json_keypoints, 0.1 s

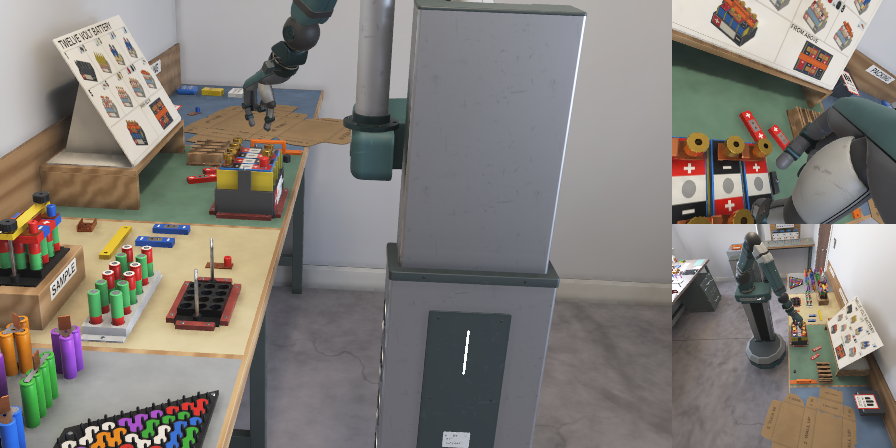R 399 406 998, -1 -1 -100, 66 75 -1, 20, tips 16 22 124, 15 71 125, 6 43 74. Base. Camera -1255 207 1431, 93 1 -37, 3 -100 4
{"arm": {"points": [400.1, 407.6, 1118.0, 385.7, 391.4, 998.3, 412.4, 421.6, 997.7], "thumb": [15.6, 22.1, 123.9], "index": [15.3, 71.4, 125.1], "middle": [6.0, 43.3, 73.8]}, "base": [0.0, 0.0, 0.000]}

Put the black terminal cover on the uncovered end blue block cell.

{"arm": {"points": [463.1, 407.4, 1117.8, 448.4, 393.1, 997.9, 477.2, 421.0, 997.8], "thumb": [15.7, 22.2, 123.9], "index": [15.2, 71.7, 125.1], "middle": [6.0, 43.5, 74.1]}, "base": [-0.1, 0.0, 0.000]}
